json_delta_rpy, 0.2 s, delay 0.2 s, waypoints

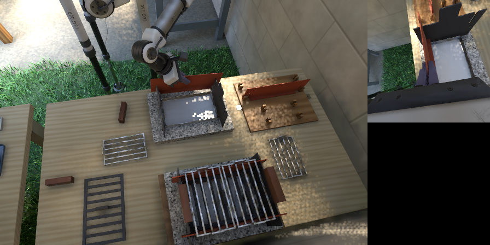R 538 276 129, 0 62 -79, 100 0 0, 3. Base. Camera 1037 148 824, -42 11 -90, 19 98 3

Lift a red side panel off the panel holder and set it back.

{"arm": {"position": {"x": 1.1, "y": 0.5, "z": 43.7}, "rotation": {"roll": -0.3, "pitch": -0.5, "yaw": -0.1}, "grip": 0.00}, "base": {"forward": 0.1, "left": 0.0, "turn_left": 0.0}}
